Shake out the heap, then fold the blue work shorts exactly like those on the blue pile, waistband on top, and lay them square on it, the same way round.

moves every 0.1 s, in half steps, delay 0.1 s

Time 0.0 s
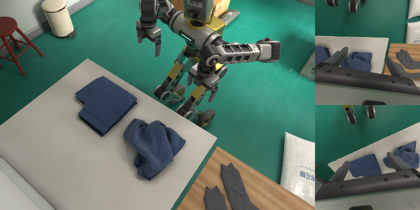C556 R494688458500600500567500426110e497650528 L550702406500600500567500426110e616663429

hold
B500500503
B500500512
B500500524
L502500500 B500500536
R502500498 B500500547
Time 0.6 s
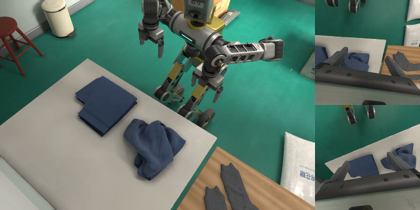C556 R497688455500600500571500429110e497650526 L556702405500600500571500429110e620663431

L502500500 B500500556
B500500563
L502500500 B500500569
B500500573
B500500575
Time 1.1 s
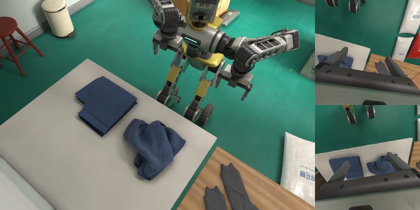C556 R517688440500600500585500448110e500650510 L586702406500600500585500448110e640663446

B500500575
B500500573
B500500570
B500500565
B500500557
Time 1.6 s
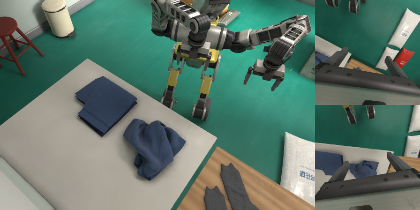C556 R544688430500600500597500474110e508650493 L619702417500600500596501474110e661663470

B500500548
B500500538
B500500527
L498500498 B500500516
R498500500 B502500505
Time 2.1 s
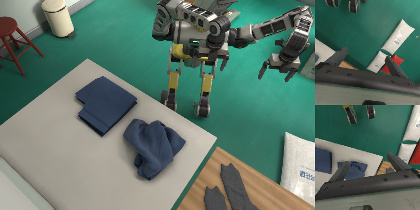C556 R559688428500600500599500489110e515650483 L636702427499600500599501489110e670663488

B510500500
L498500498 B522500499
B535500500
B546500500
B554500500
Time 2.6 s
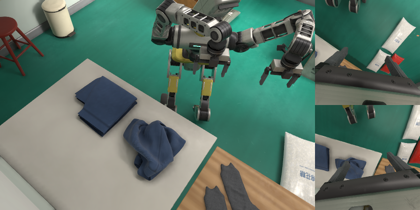C556 R558688417500600500599500489110e514650474 L635701415500600500599500489110e669663479

B559500500
B561500500
B560500500
B557500500
B550500500
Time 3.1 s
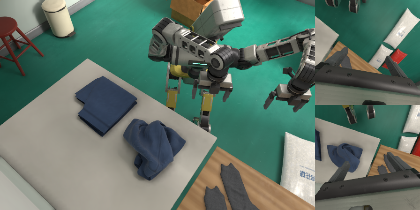C556 R554688384500600500599500489110e511650442 L631702382500600500599500489110e665663447

B541500500
B530500500
B518500500
B506500498
R500498504 B500500490
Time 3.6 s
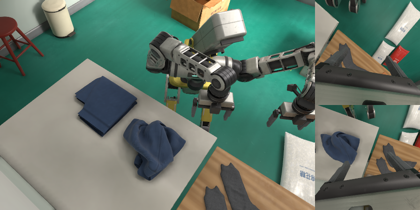C556 R552688366500600500599500489110e508650421 L629702364500600501599500489110e663663427

B499500477
B500500463
R496500498 L498502498 B500500451
L498500500 B500500441
B500500434
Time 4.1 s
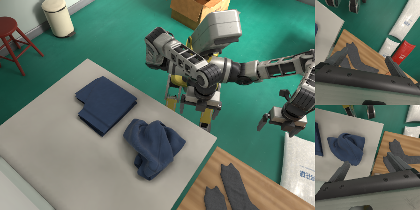C556 R539688369500600500597500476110e504650427 L615702357500600500597500476110e658663416

L498500500 B501500430
B501500429
B500500430
B500500435
B500500443
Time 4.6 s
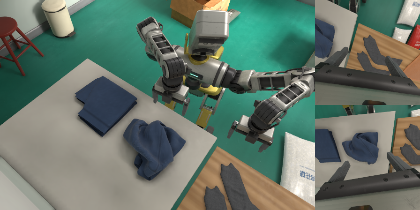C556 R513688377500600500587500451110e495650443 L583702346500600500587500451110e640663391

B500500453
B500500465
R502500500 L502500500 B500500479
hold
L504500500
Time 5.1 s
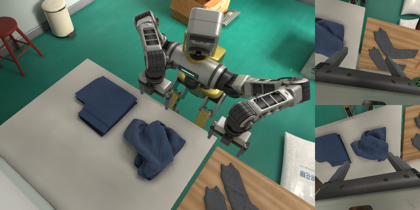C556 R501688385500600500580500439110e491650454 L566702343500600500580500439110e627663379

hold
hold
hold
hold
R500494500e500494500 L500494500e500494500
R500482500e500482500 L500482500e500482500
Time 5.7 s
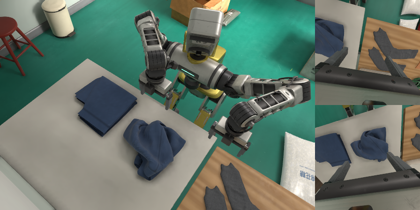C556 R501688384500600500580500440110e492650454 L567702343500600500580500440110e627663379

R500472500e500470500 L500470500e500470500
R500462500e500462500 L500462500e500462500
R500454500e500460498 L500454500e498458500
R500448500e502460498 L500448500e498456502
R500454500e502460498 L500454500e498458502
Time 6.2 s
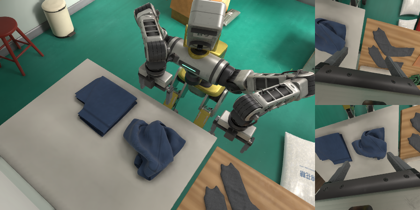C556 R501677384500600500580500440110e492642454 L567691343500600500580500440110e627654379

R500460500e500460500 L500460500e500460500
R500462500e500460500 L500462500e500460500
R500460500e500460500 L500460500e500460500
R500462500e500460500 L500462500e500460500
R500460500e500460500 L500462500e500460500
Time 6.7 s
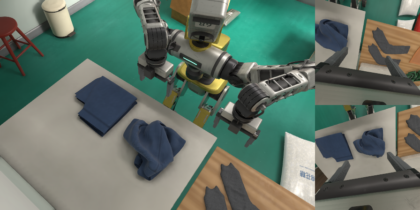C556 R501665384500600500580500440110e492631453 L567679343500600500580500440110e627643379

R500458500e500460500 L500460500e500460500
R500460500e500460500 L500458500e500460500
R500464500e500460500 L500462500e500462500
R500464500e500460500 L500464500e500462500
R500460500e500460500 L500462500e500462500
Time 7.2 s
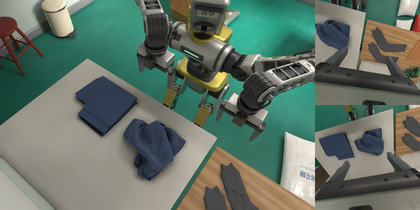C556 R501654384500600500580500440110e492619453 L567668343500600500580500440110e627632379

R500460500e500460500 L500460500e500460500
R500460500e498460500 L500460500e500460500
R500462500e498460500 L500462500e500460500
R500464500e500460500 L500464500e502462498
R500472500e498458502 L500472500e504464498
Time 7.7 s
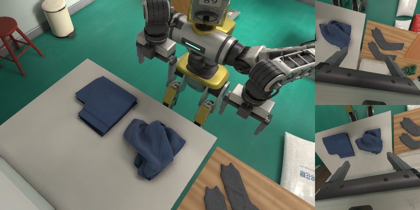C556 R501643385500600500580500440110e492608453 L567657343500600500580500440110e627620379

R500482500e498470502 L500484500e502476498
L500494500
hold
hold
hold
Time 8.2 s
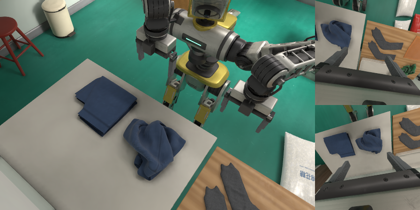C556 R501640384500600500580500440110e492602454 L567654343500600500580500440110e627615379

hold
R496500504500504494500
R489500509501510488500e467502510
R479500515499518480500e449506517
R475502518500522476500e444506524
R473500520502522474500
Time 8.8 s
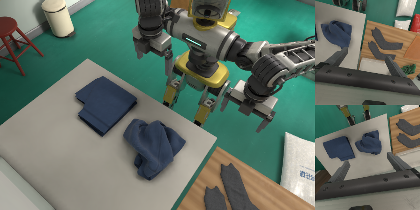C556 R499640386509600500575493434110e485603456 L567654343500600500580500440110e627615379

R475498522502522472500
R475500520500524472500e440516532
R473500520500524474500e442518532
R473500520502524474500
R475498518502524474500
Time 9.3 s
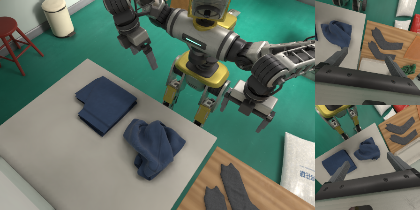C556 R492640392534594495554476419110e470606465 L567654343500600500580500440110e627615379

R473498518500522474500
R471498518500522474500
R471498518502522474500e452530537
R473498518502522472500
R471498518500524472500
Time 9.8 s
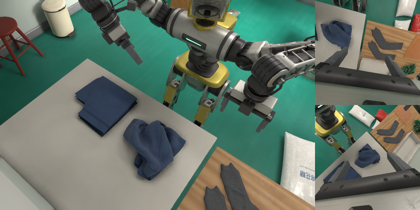C556 R484640397554583486527467410110e457612475 L567654343500600500580500440110e627615379

R473496518500524474500
R473496518500522474500
R471496516502522474500
R469498516502524474500
R469498516500524474500e471538544
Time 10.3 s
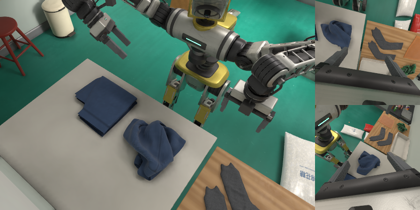C556 R476639402569567472497464407110e448620487 L567654343500600500580500440110e627615379

R469496518500522474500
R469496518502522474500
R469496516502522474500
R469496516500524474500
R467496516500524472500
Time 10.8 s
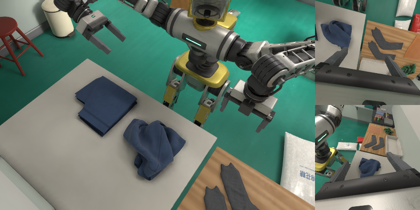C556 R467638407576548456468469411110e442629499 L567654343500600500580500440110e627615379

R467496518500522474500e487544541
R467496518500522474500
R465496516502524474500
R465496516502524474500
R465496518500522474500
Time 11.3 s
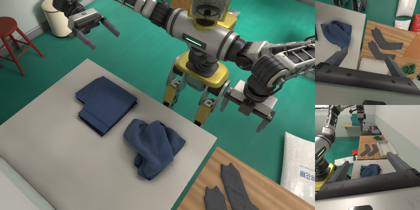C556 R458637412573529439441481421110e439640512 L567654343500600500580500440110e627615379

R465498518500522474500
R467498516500522474500
R473498512501518478500
R479498511501512486500
R490498505500506494500
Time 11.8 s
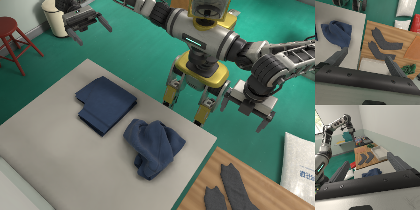C556 R449636416564512424424498435110e440650522 L567654343500600500580500440110e627615379

R498498502500502498500
R500500500
hold
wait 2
L504502498500498502500
L508504499502496502500
